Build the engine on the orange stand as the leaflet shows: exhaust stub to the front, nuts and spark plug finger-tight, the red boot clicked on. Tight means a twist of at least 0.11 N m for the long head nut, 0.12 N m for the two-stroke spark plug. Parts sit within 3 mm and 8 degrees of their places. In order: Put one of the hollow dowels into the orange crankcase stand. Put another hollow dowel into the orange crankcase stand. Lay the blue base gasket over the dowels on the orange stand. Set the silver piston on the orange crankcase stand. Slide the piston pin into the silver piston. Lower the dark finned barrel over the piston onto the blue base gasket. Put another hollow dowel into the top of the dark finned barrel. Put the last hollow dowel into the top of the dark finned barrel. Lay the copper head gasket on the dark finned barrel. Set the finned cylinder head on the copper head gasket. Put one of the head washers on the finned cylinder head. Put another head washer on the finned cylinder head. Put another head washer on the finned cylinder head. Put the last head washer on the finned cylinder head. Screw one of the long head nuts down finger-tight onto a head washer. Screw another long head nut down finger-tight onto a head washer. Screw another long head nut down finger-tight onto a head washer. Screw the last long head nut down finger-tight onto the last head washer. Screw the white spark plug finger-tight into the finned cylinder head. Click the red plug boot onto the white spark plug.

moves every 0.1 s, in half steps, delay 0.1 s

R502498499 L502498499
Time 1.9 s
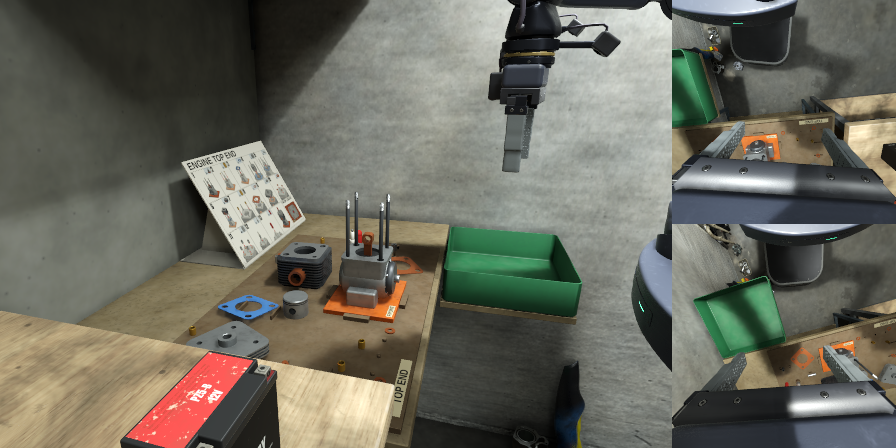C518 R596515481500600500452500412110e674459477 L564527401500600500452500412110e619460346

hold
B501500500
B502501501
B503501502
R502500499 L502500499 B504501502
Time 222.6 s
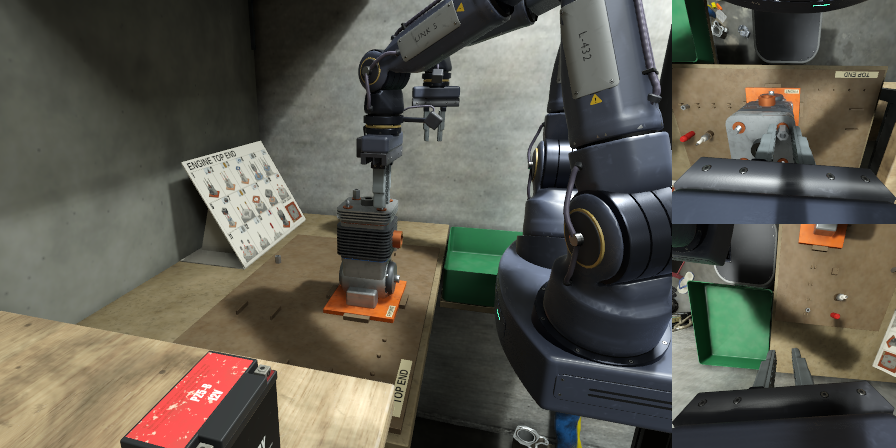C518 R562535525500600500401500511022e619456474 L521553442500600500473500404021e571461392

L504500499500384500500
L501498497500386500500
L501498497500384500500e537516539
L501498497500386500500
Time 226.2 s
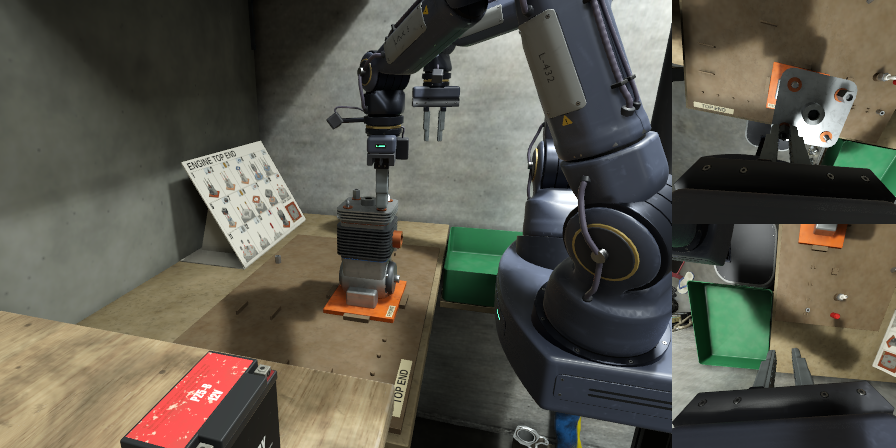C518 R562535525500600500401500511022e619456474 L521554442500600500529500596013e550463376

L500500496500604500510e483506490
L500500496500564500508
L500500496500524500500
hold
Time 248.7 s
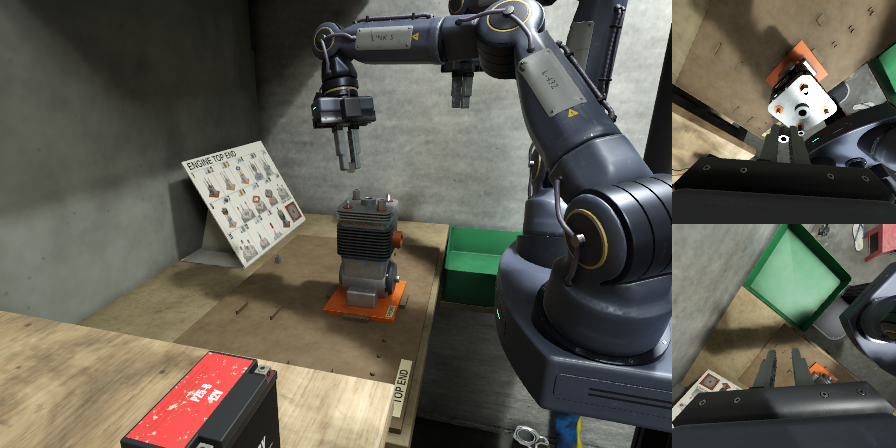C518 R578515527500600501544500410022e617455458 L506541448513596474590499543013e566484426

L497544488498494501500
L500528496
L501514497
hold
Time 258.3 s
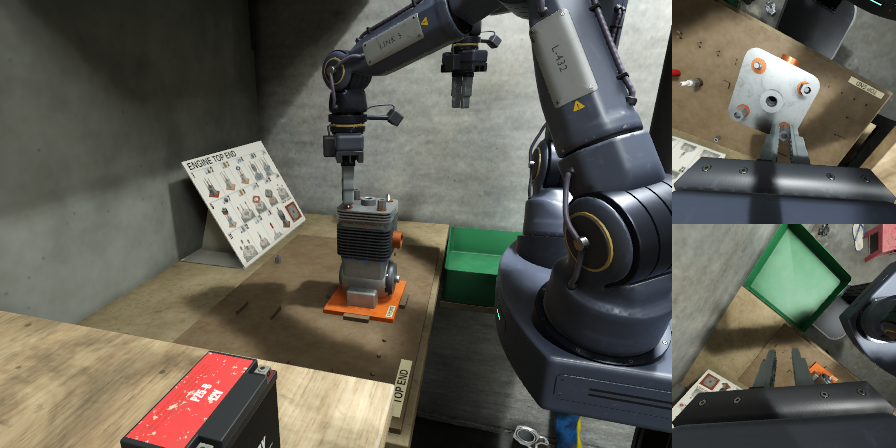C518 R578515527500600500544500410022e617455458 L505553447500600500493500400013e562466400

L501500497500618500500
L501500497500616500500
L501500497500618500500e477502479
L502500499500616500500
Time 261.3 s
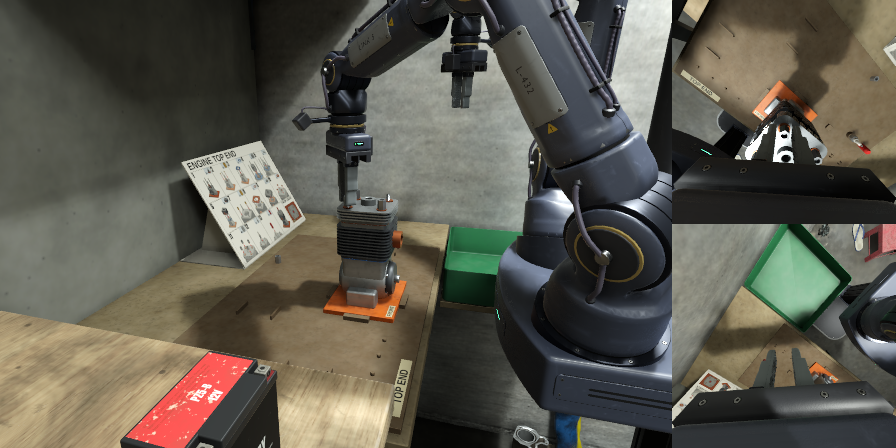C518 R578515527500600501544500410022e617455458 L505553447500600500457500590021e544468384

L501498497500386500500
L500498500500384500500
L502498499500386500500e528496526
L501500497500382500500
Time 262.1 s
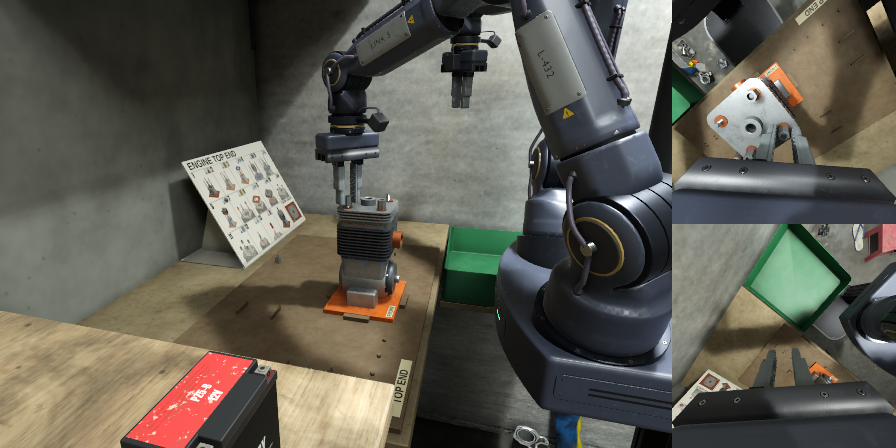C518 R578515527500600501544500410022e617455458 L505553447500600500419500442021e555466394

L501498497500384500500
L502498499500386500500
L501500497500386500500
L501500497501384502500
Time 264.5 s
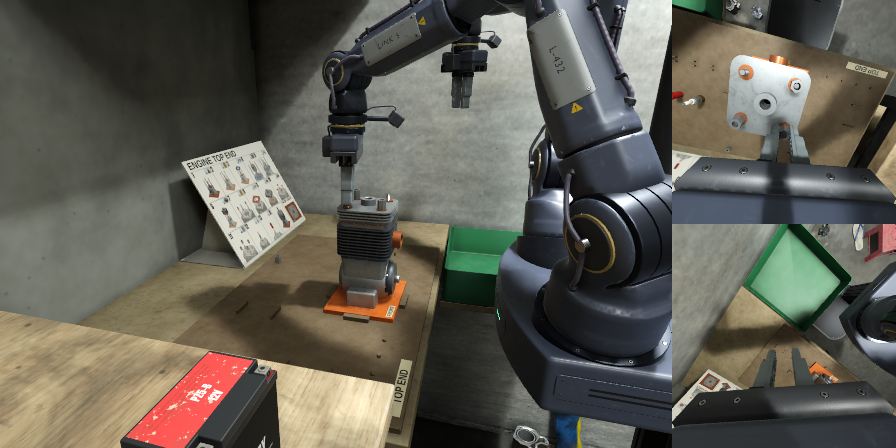C518 R578515527500600500544500410022e617455458 L505553447499600500474500404013e560466398

L501500497500610500500e475500480
L501500497500610500500
L501500497500610500500
L501500497500612500500
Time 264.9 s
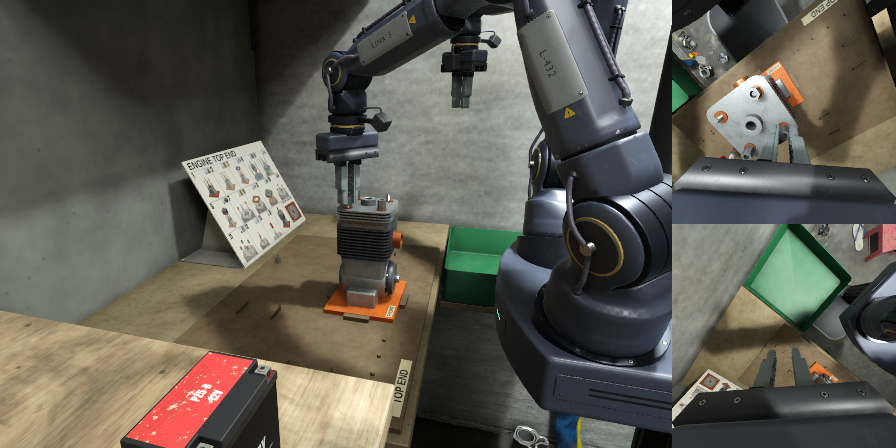C518 R578515527500600500544500410022e617455458 L505553447500600500411500454013e555466393

L501500497500612500500
L501500497500608500500
L501500497500610500500e480504487
L501500497500608500500
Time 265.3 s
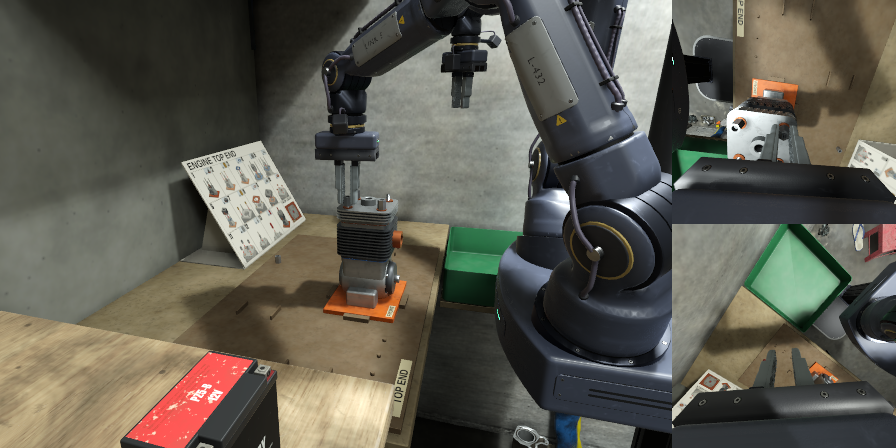C518 R578515527500600500544500410022e617455458 L505553447500600500411500545013e548467387

L501500497500608500500
L501500497500612500500
L501500497500610500500
L501500497501610502500
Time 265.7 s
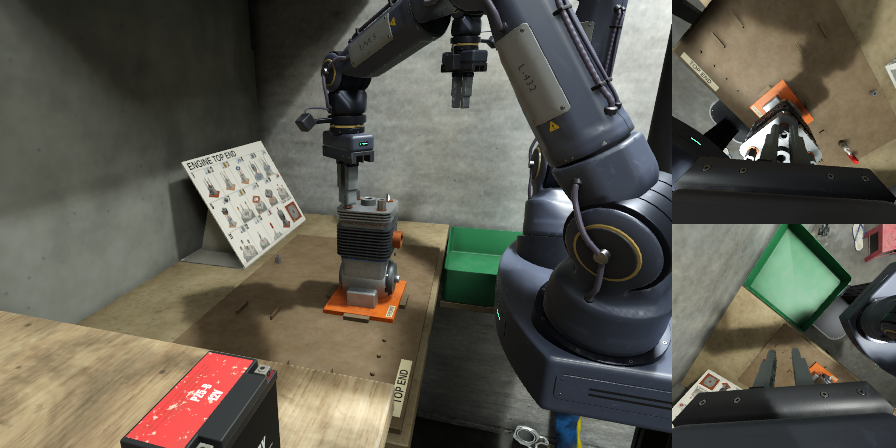C518 R578515527500600500544500410022e617455458 L505553447500600500462500593013e544468384

L501500497501612502500
L501500497500610500500
L501500497500610500500e483510490
L501500497500602500510
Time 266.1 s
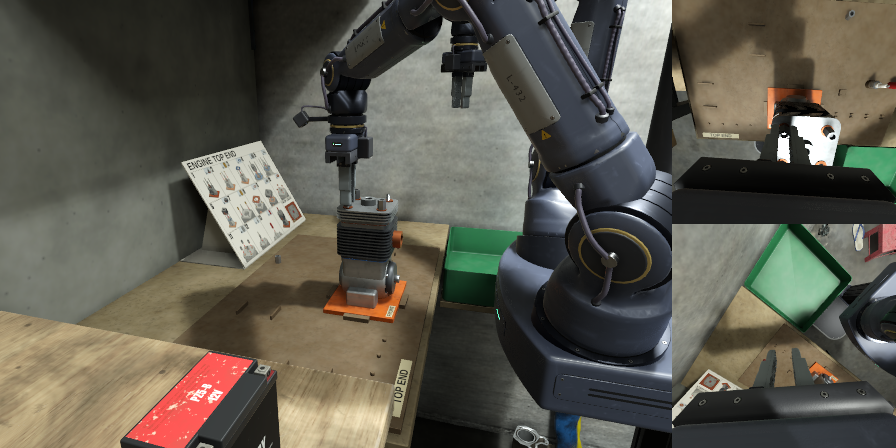C518 R578515527500600500544500410022e617455458 L505553447500600500543500590013e538470380

L501500497500564500508
hold
hold
hold
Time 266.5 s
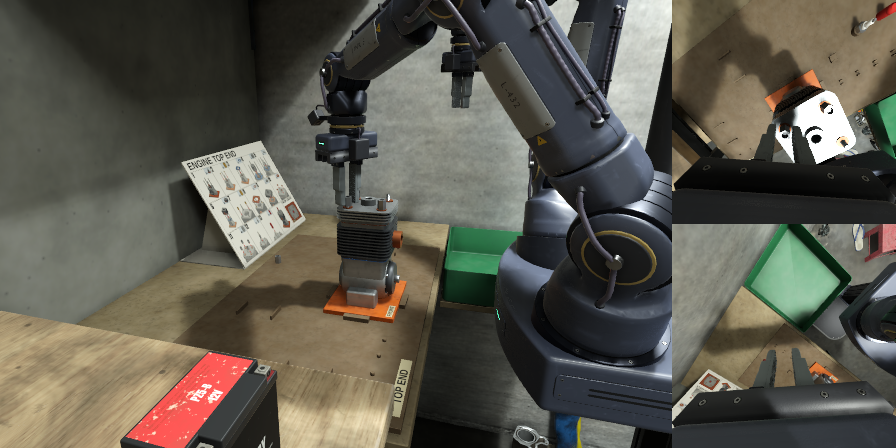C518 R578515527500600501544501410022e617455458 L505554447500600500581500559021e536471379

hold
hold
L502498499500452500500
L502498499500404500500
L502498499501386502500
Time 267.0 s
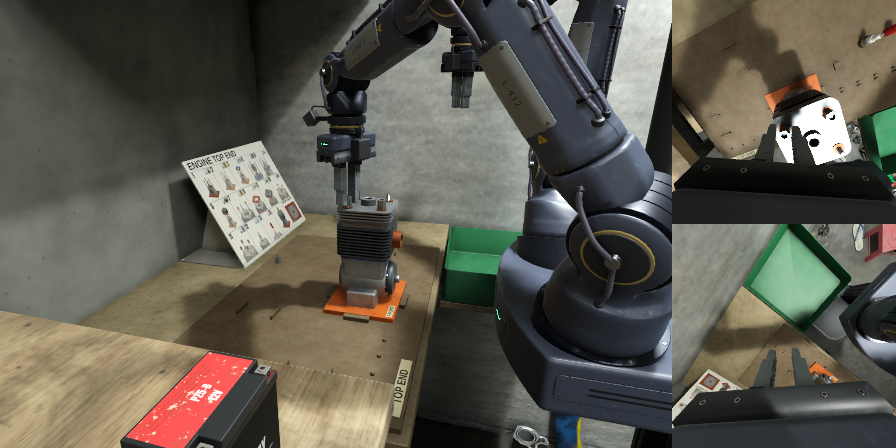C518 R578515527500600501544500410022e617455458 L505554447500600500564500577021e537471379

L501498497500382500500
L501498497500382500500
L501498497500384500500
L504498499500386500500e528488521
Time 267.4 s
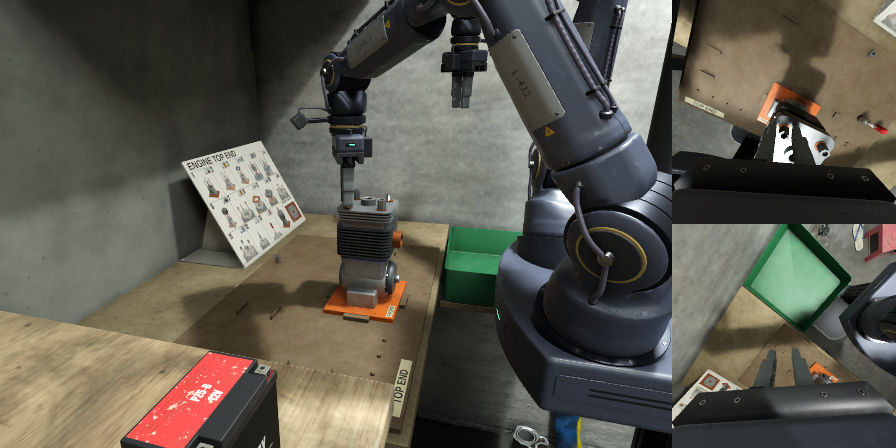C518 R578515527500600501544500410022e617455458 L505554447500600500482500598021e542469383

L504500499500384500500
L501500497500386500500
L499500498500386500500
L501498497500386500500
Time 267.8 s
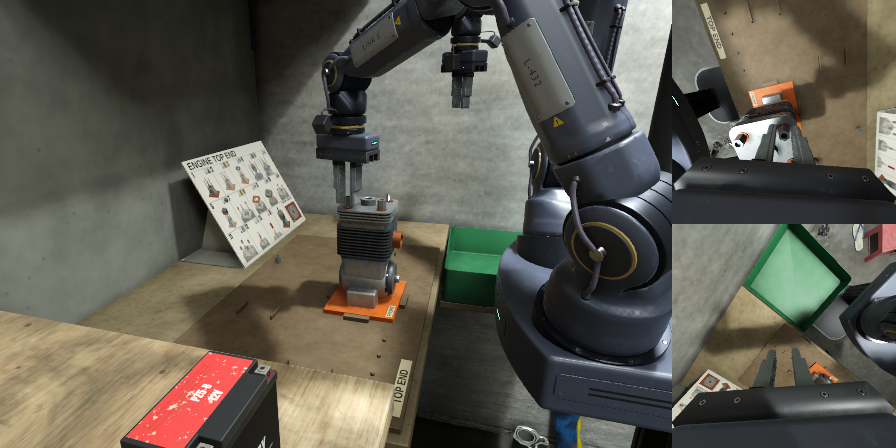C518 R578515527500600500544500410022e617455458 L505554447500600500413500550021e547467387

L504498499500382500500
L503498497500384500500e530498527
L501500497500382500500
L502498499500386500500
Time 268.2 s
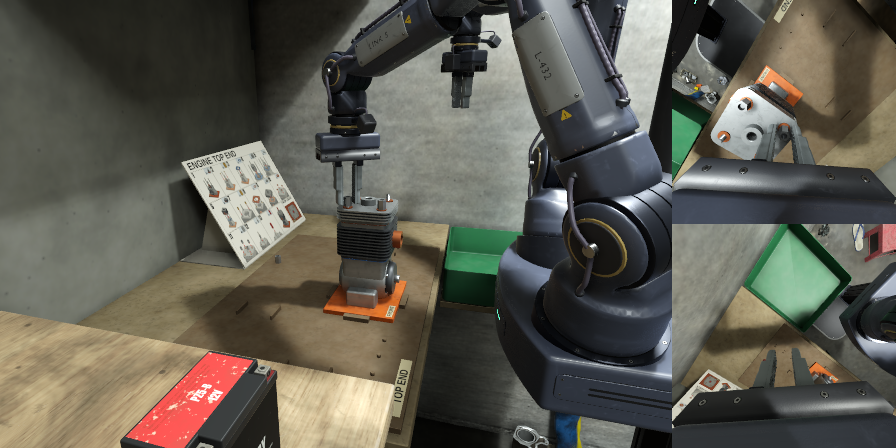C518 R578515527500600501544500410022e617455458 L505554447500600500406500465021e553466391

L501498497500384500500
L501500497500382500500
L501500497500384500500e528504532
L501498497500386500500
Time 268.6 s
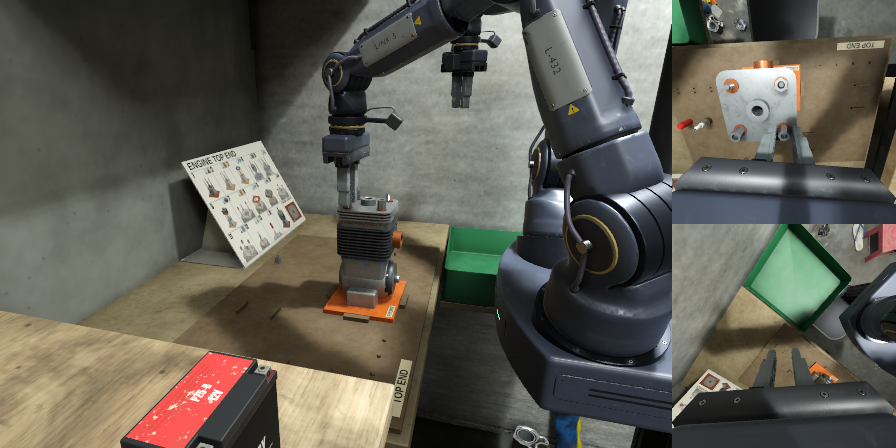C518 R578515527500600501544500410022e617455458 L505554447500600500467500406021e559466397

L502498499500384500500
L502498499500382500500
L501498497500386500500e529512534
L501500497500386500500
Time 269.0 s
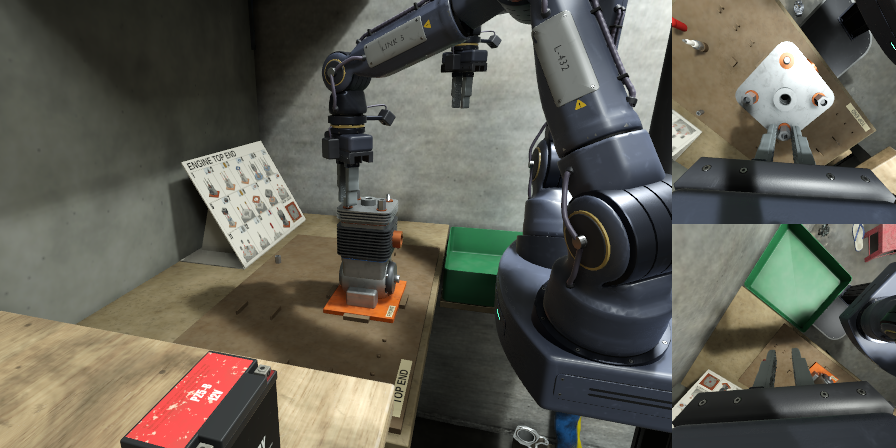C518 R578515527500600501544500410022e617455458 L505553447500600500551500414021e565467404

L501500497500394500479
L501498497501434502500
L501498497501476502500
hold
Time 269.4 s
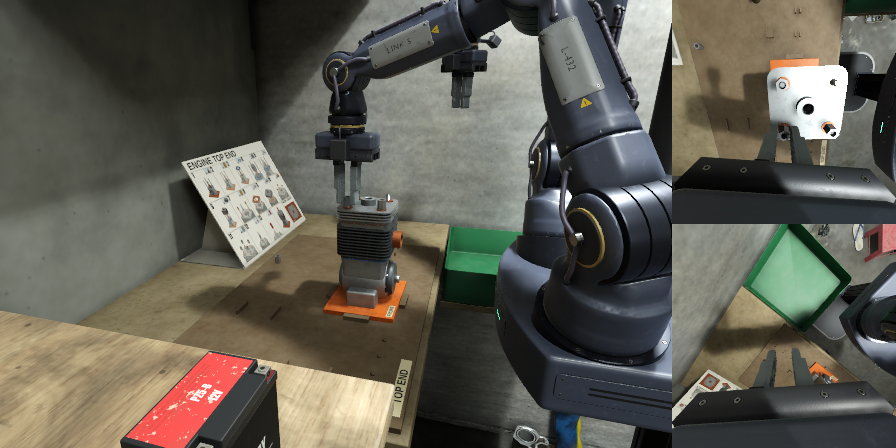C518 R578515527500600500544500410022e617455458 L505554447500600500592500460014e570470410

hold
hold
L501500497500508500500
L501500497500548500500
L501500497500592500500e480490476
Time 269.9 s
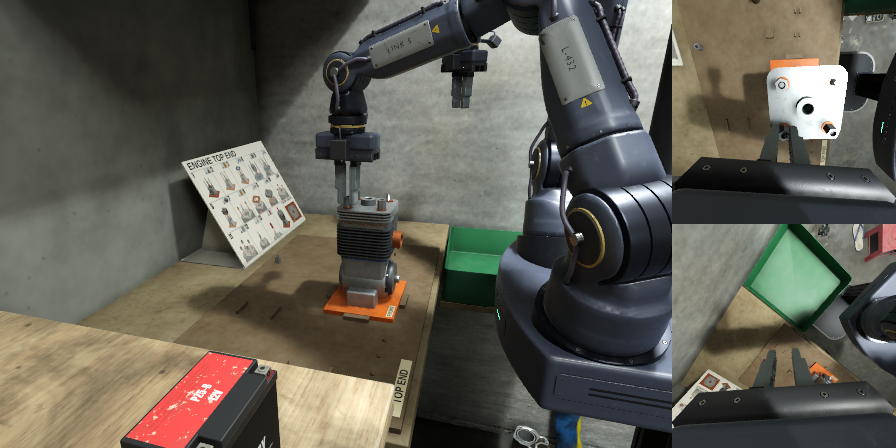C518 R578515527500600500544500410022e617455458 L505554447500600500585500447013e569469409

L501500497500614500500
L501500497500618500500
L501500497500616500500
L501500497500616500500
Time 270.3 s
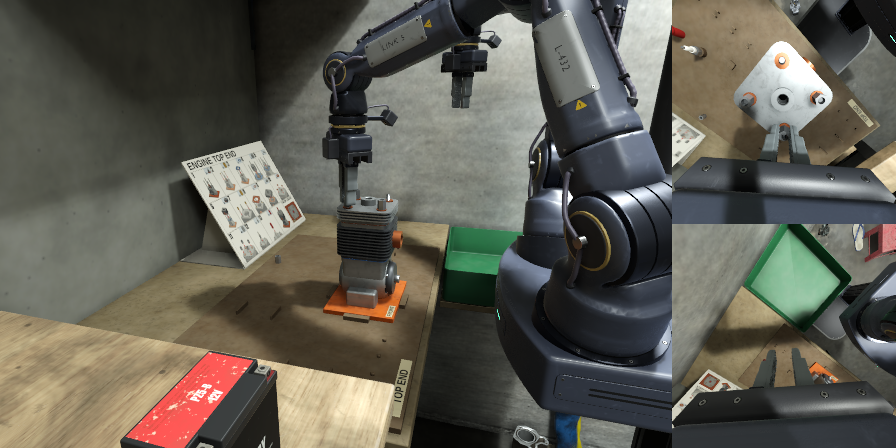C518 R578515527500600500544500410022e617455458 L505554447499600500525500403013e564467403

L501500497500616500500e472496474
L501500497500618500500
L501500497500616500500
L501500497500616500500
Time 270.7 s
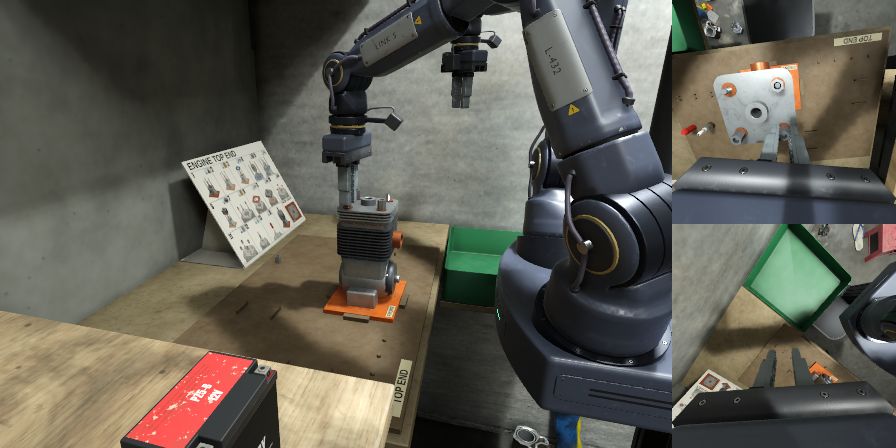C518 R578515527500600500544500410022e617455458 L505554447500600500441500419013e558466397

L501500497500614500500
L502500499500616500500e475502482
L502500499500616500500
L502500499500618500500
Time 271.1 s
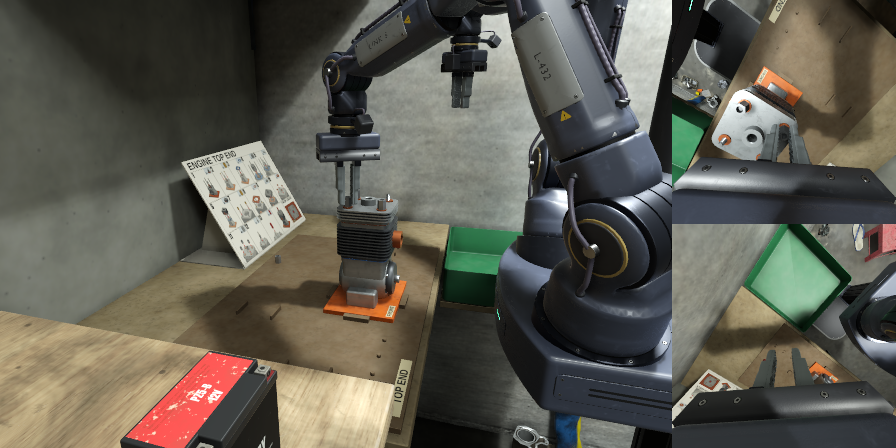C518 R578515527500600500544500410022e617455458 L505554447500600500400500504013e551466390

L502500499500616500500
L502500499500616500500
L502500499500614500500
L502500499500618500500e479506485
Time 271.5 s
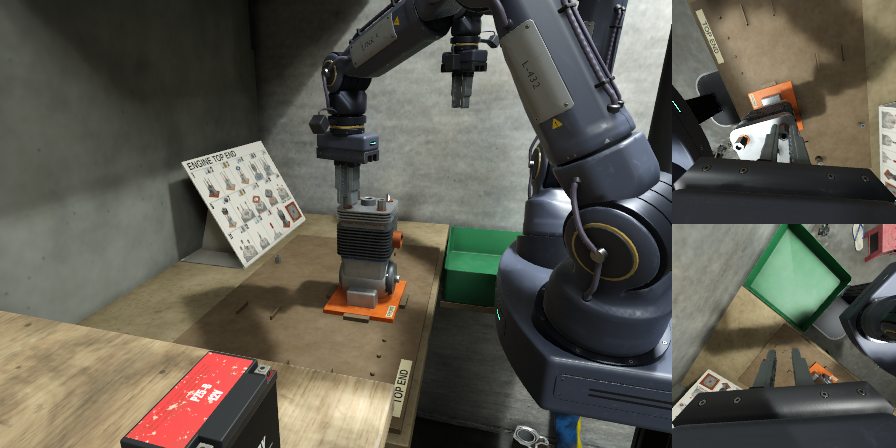C518 R578515527500600501544500410022e617455458 L505554447500600500430500572013e546467386

L502500499500616500500
L504500499500616500500
L504500499500616500500
L503500497500616500500
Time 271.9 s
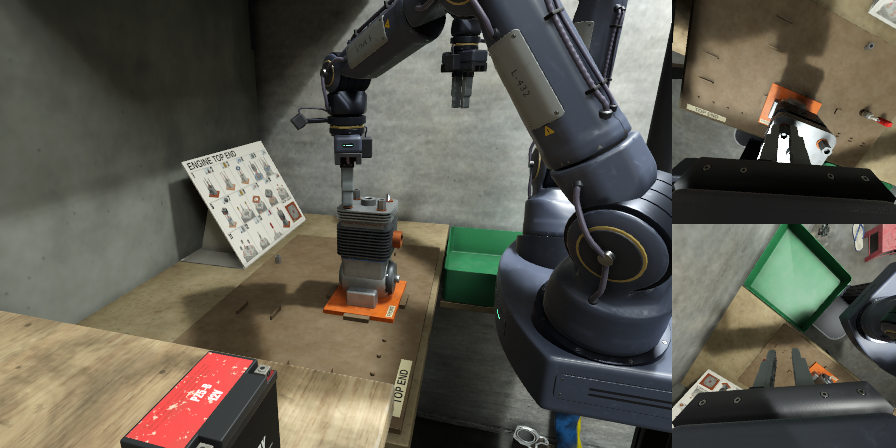C518 R578515527500600500544500410022e617455458 L505554447500600500510500600013e541469383

L503500497500618500500
L503500497500608500510
L503500497500566500508
L503500497500524500500
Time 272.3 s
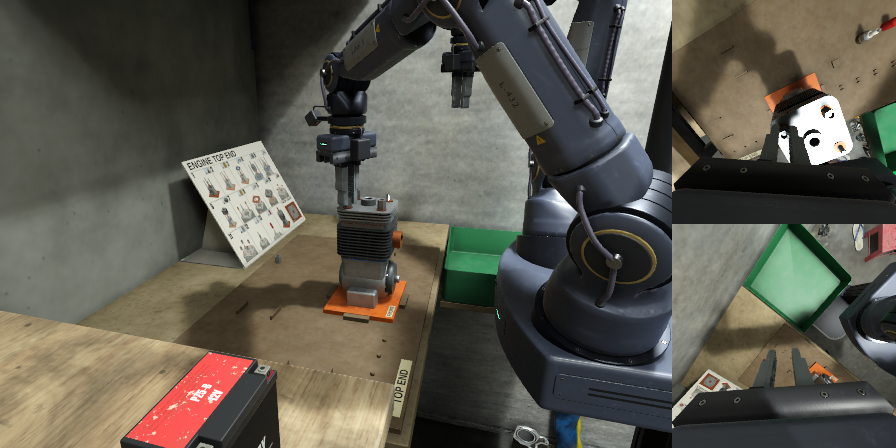C518 R578515527500600500544500410022e617455458 L505554447500600500579500561013e536471379

hold
hold
L499498498
hold
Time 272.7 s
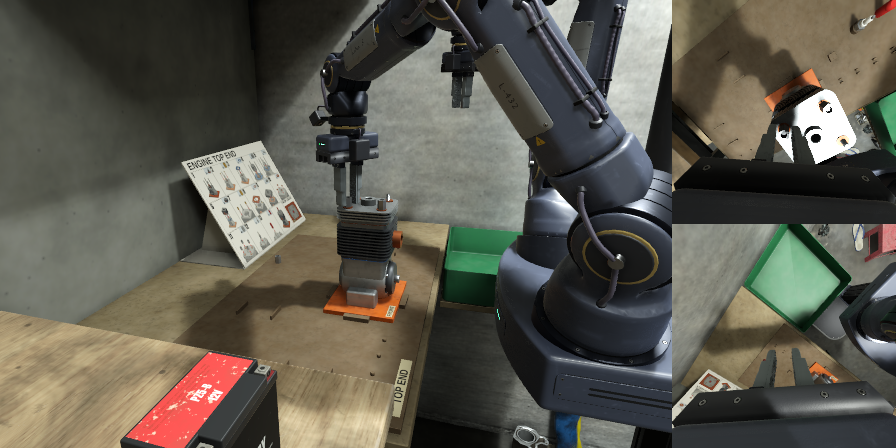C518 R578515527500600501544500410022e617455458 L505554447500600500582500558021e535472378

hold
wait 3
L502500499500452500500e516492508
L502500499500404500500
L504496499500386500500
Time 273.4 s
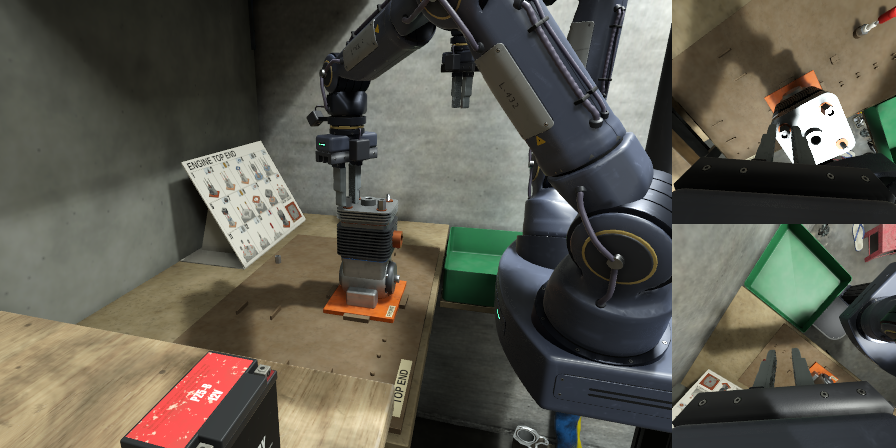C518 R578515527500600501544500410022e617455458 L505554447500600500572500569021e537471379

L501498497500386500500
L501498497501384502500
L501498497501384502500
L502498499500386500500
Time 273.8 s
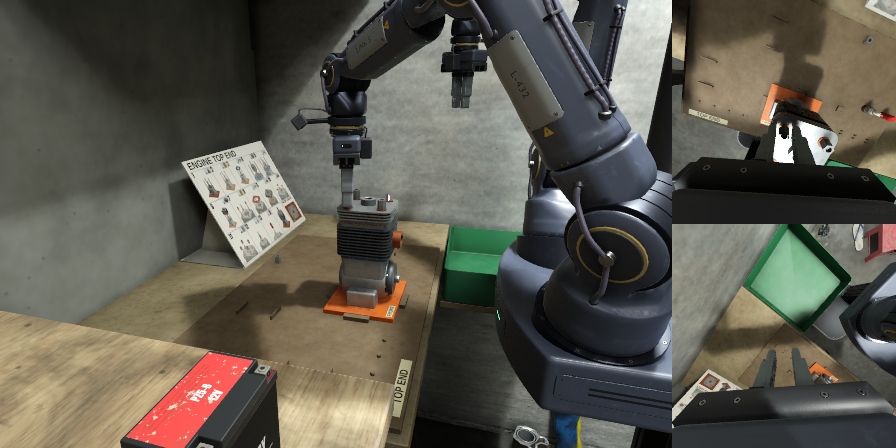C518 R578515527500600501544501410022e617455458 L505554447500600500494500600021e542469383

L502500499500386500500e527492524
L501500497500384500500
L501498497500382500500
L501498497500386500500
